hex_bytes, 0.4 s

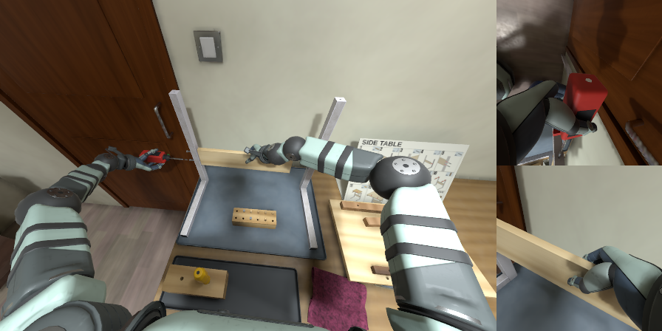R -2 502 484, -56 83 7, 12 0 99, 9, tips 11 30 104, 20 51 107, 2 52 108, -10 52 103. L -424 550 557, 57 3 82, -7 -99 8, 35, tips 10 -10 106, 22 -55 107, 3 -61 105, -11 -61 102. Base. Head 6 48. Camera 700, 0 74 67, 100 0 0

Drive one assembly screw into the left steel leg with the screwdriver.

800800800800800800FFF8008008008008008008008008008008008007AD7F5812800800800C01800800800800800800800800800800800800800800800800800
